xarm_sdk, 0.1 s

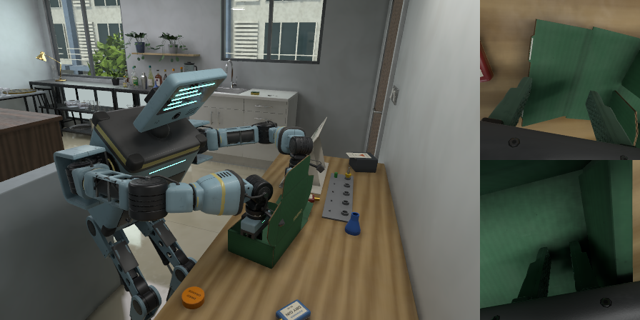R 569 3 15, 1 0 -100, 9 -100 0, 25. L 546 311 62, 2 -13 -99, 8 -99 13, 66. Base. Camera 992 -672 614, -55 76 -35, 80 59 2
right.set_servo_cartesian([569.4, 3.0, 14.8, 179.8, -0.3, 5.2])
right.set_gripper_position(189)
left.set_servo_cartesian([545.6, 311.0, 62.5, 172.4, -0.4, 4.6])
left.set_gripper_position(513)
base.move(0.0, 0.0, 0.0)

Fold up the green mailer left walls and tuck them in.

right.set_servo_cartesian([569.4, 2.9, 3.9, 179.6, 0.0, 5.2])
right.set_gripper_position(190)
left.set_servo_cartesian([544.8, 334.4, 24.3, 167.4, -0.5, 4.7])
left.set_gripper_position(463)
base.move(0.0, 0.3, 0.0)
